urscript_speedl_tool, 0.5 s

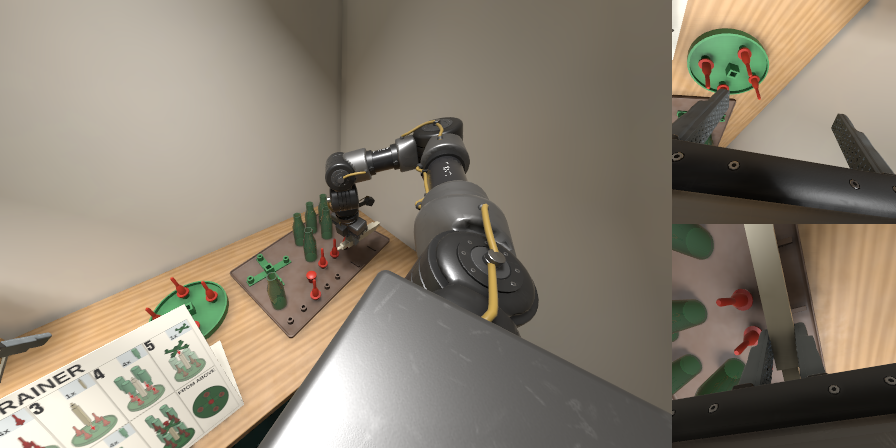R 55 563 562, 16 97 19, 73 2 -68, 23. L -569 393 190, -15 82 55, -83 -40 38, 110. Base. Head -55 41. Camera 709, 0 66 75, 100 0 0

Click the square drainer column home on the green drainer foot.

speedl(in_tool([-0.110, -0.074, -0.202, 0.03, -0.55, 0.06]), a=5) # right
rq_move(255) # right
speedl(in_tool([0.000, 0.000, 0.000, 0.00, 0.00, 0.00]), a=5) # left
rq_move(0) # left
set_base([0.000, 0.000, 0.000])
set_head([0.00, 0.00])
